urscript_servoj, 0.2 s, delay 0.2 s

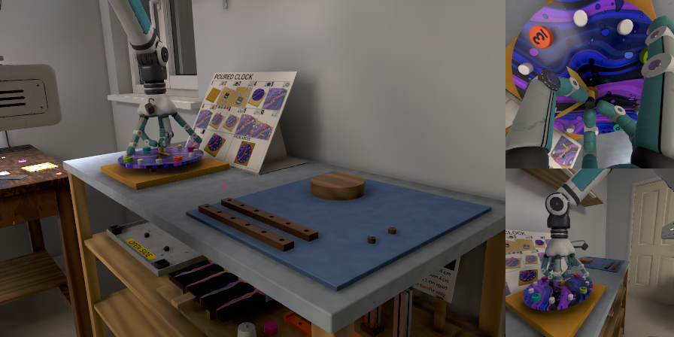R joints -40 53 83 0 44 -51, 534 392 74, 0 0 -100, 0 100 0, 19, tips 0 -18 132, 103 -33 138, 10 14 132, -10 14 132, -105 -34 136. Torso joints 803. Base. Camera 19 -708 295, 59 77 -24, 79 -61 -4
servoj([-0.6899, 0.9217, 1.4557, 0.0020, 0.7636, -0.8865])
rq_move(225)
set_thumb([0.000, -0.018, 0.132])
set_index([0.103, -0.033, 0.138])
set_middle([0.010, 0.014, 0.132])
set_ring([-0.010, 0.014, 0.132])
set_little([-0.105, -0.034, 0.136])
set_torso([0.803])
set_base([0.000, 0.000, 0.0000])

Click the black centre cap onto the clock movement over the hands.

servoj([-0.6906, 0.8970, 1.4614, 0.0020, 0.7824, -0.8857])
rq_move(231)
set_thumb([0.000, -0.015, 0.132])
set_index([0.112, -0.037, 0.129])
set_middle([0.008, 0.011, 0.132])
set_ring([-0.008, 0.012, 0.132])
set_little([-0.113, -0.036, 0.129])
